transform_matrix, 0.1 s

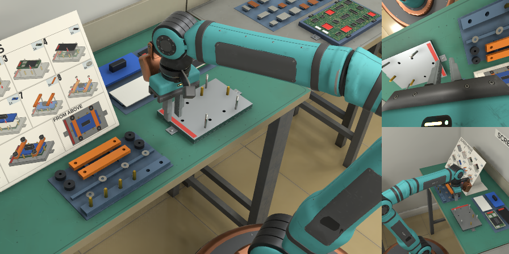R 368 141 78, 0 -1 -100, 0 100 -1, 20. Camera -451 742 984, 57 -46 -68, -58 -81 6
matrix: -1.000 -0.001 0.003 0.368 -0.001 1.000 -0.009 0.141 -0.003 -0.009 -1.000 0.078; gripper: 0.020

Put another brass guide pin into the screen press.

matrix: -1.000 0.000 0.000 0.337 0.000 1.000 0.000 0.201 0.000 0.000 -1.000 0.077
